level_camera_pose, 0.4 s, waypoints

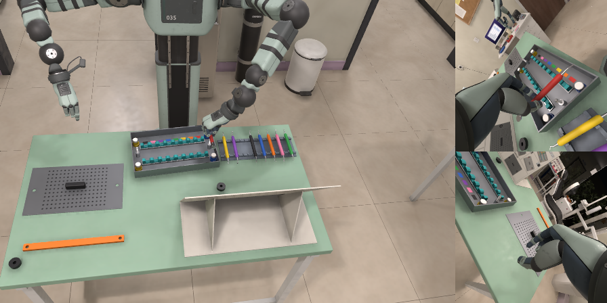R -413 908 875, 0 100 0, 46 0 -89, 13, tips 12 21 104, 12 58 106, 5 37 62, -8 33 55. L 40 944 861, 1 100 0, 97 -1 22, 1, tips 13 -30 104, 13 -50 105, 6 -37 54, -8 -35 49. Base. Camera 1048, 8 77 64, 99 -11 0
R397727469500600500546500411013t500500500i500500500m500500500r500500500 L510736465501600500597499522001t500500500i500500500m500500500r500500500 B500500500

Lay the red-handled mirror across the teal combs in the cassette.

Rr500500499 L504749465500600500597500524000t501492497i501509497
